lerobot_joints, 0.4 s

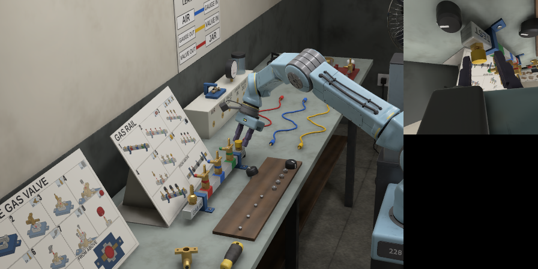R joints 110 63 -28 63 34 85 38, -216 -613 78, 42 -28 -87, 56 83 0, 39. Torso joints 531. Base. Camera 1588 69 925, -84 -38 -39, -39 92 -5
{"j1.pos": 110.0, "j2.pos": 63.0, "j3.pos": -27.5, "j4.pos": 62.9, "j5.pos": 34.4, "j6.pos": 84.6, "j7.pos": 38.2, "grip.pos": 54, "t1.pos": 530.6, "forward.pos": 0.0, "left.pos": 0.0, "turn_left.pos": 0.0}

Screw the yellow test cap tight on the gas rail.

{"j1.pos": 112.0, "j2.pos": 60.9, "j3.pos": -22.9, "j4.pos": 60.3, "j5.pos": 25.5, "j6.pos": 83.1, "j7.pos": 14.3, "grip.pos": 50, "t1.pos": 530.6, "forward.pos": -0.1, "left.pos": 0.0, "turn_left.pos": 0.0}
